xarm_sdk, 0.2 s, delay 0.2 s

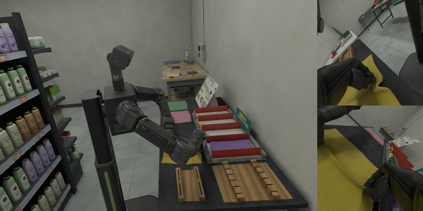R 467 -87 10, 1 3 -100, 32 95 3, 1, tips 13 25 104, 17 39 104, 3 39 105, -10 38 102, -24 40 92. L 291 -29 11, -1 -1 -100, 31 95 -1, 0, tips 11 -44 101, 18 -40 104, 3 -47 105, -11 -40 103, -23 -40 91. Base. Camera 53 -1116 782, 18 91 -37, 97 -23 -10
right.set_servo_cartesian([466.6, -87.2, 10.5, 178.3, -0.2, 161.5])
right.set_gripper_position(8)
right.move_thumb(13.0, 25.5, 104.2)
right.move_index(17.4, 38.9, 104.4)
right.move_middle(2.9, 38.9, 104.7)
right.move_ring(-10.4, 38.3, 102.1)
right.move_little(-23.5, 39.6, 91.7)
left.set_servo_cartesian([290.8, -28.6, 10.7, -179.2, -0.4, 161.8])
left.set_gripper_position(0)
left.move_thumb(10.9, -44.2, 101.5)
left.move_index(18.4, -39.8, 104.4)
left.move_middle(3.2, -46.7, 105.5)
left.move_ring(-11.2, -39.6, 102.7)
left.move_little(-22.8, -40.4, 91.4)
base.move(0.0, 0.0, 0.0)

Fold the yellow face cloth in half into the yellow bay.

right.set_servo_cartesian([467.0, -87.0, 11.6, 178.2, -0.2, 161.5])
right.set_gripper_position(0)
right.move_thumb(16.9, 58.1, 89.0)
right.move_index(15.5, 22.5, 94.9)
right.move_middle(4.4, 30.9, 100.4)
right.move_little(-23.4, 39.6, 91.8)
left.set_servo_cartesian([291.0, -28.5, 12.0, -179.2, -0.4, 161.8])
left.move_thumb(12.8, -41.2, 104.5)
left.move_index(17.9, -39.1, 104.0)
left.move_middle(3.8, -37.3, 105.5)
left.move_ring(-10.8, -38.4, 102.2)
left.move_little(-22.6, -40.1, 91.4)
base.move(0.1, 0.0, 0.0)
